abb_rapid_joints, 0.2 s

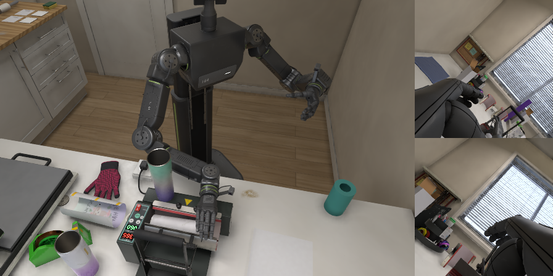R joints 29 38 -42 86 136 66 -87, 646 -375 174, 64 -48 -60, 48 -37 80, 81, tips 12 -10 103, 18 90 104, 3 89 106, -11 90 102, -23 86 87. L joints 28 35 -14 115 94 -50 59, 498 80 395, -19 -98 -2, -98 19 9, 81, tips 13 10 103, 18 -89 104, 3 -89 105, -11 -90 102, -24 -88 86. Torso joints 728. Camera 995 -604 994, -61 38 -70, 54 84 0
T_ROB_R: MoveAbsJ [29.2,38.3,-41.7,86.0,135.5,65.7,-86.8], vmax, fine, tool0;
T_ROB_R: g_MoveTo 80.6;
T_ROB_R: Set_thumb [12.2,-10.2,103.2];
T_ROB_R: Set_index [17.7,89.5,103.7];
T_ROB_R: Set_middle [3.3,89.3,105.7];
T_ROB_R: Set_ring [-10.7,89.7,102.5];
T_ROB_R: Set_little [-23.4,85.8,86.9];
T_ROB_L: MoveAbsJ [28.0,35.5,-14.4,114.6,93.6,-50.2,59.5], vmax, fine, tool0;
T_ROB_L: g_MoveTo 80.6;
T_ROB_L: Set_thumb [12.6,10.3,103.3];
T_ROB_L: Set_index [17.8,-89.0,104.3];
T_ROB_L: Set_middle [3.3,-89.5,105.3];
T_ROB_L: Set_ring [-10.6,-90.1,102.1];
T_ROB_L: Set_little [-23.6,-87.9,85.7];
Set_torso [727.7];

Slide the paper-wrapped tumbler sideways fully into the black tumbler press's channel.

T_ROB_R: MoveAbsJ [28.4,39.3,-41.4,86.9,135.8,65.6,-86.6], vmax, fine, tool0;
T_ROB_R: g_MoveTo 80.5;
T_ROB_R: Set_thumb [11.3,-10.1,103.1];
T_ROB_R: Set_middle [3.3,89.5,105.7];
T_ROB_R: Set_ring [-10.6,89.7,102.5];
T_ROB_R: Set_little [-24.2,88.2,85.3];
T_ROB_L: MoveAbsJ [28.0,35.5,-14.4,114.7,93.5,-50.2,59.6], vmax, fine, tool0;
